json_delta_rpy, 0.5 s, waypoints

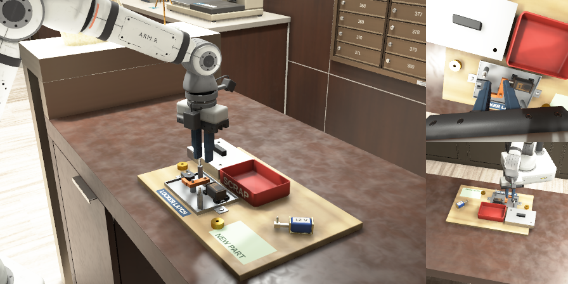R 519 -239 92, 0 0 -100, -6 -100 0, 21. Camera -272 -832 560, 74 53 -40, 57 -82 -2

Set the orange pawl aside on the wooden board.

{"arm": {"position": {"x": -28.7, "y": -7.9, "z": -14.0}, "rotation": {"roll": -0.2, "pitch": 0.4, "yaw": -19.7}}}
